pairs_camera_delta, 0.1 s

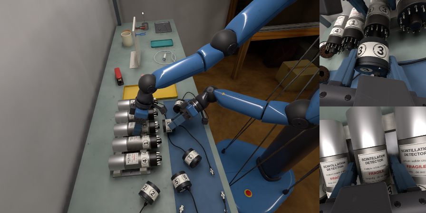R -103 92 750, -27 78 56, -6 -60 80, 64. L 51 81 755, -80 60 3, -2 -8 100, 57. Camera 1513, -6 -68 -73

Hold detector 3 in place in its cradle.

R: position x=+1 y=+3 z=+2 grip=-16 | L: position x=-3 y=+1 z=+0 rotation rx=+0.2 ry=+0.2 rz=+0.0 grip=-9
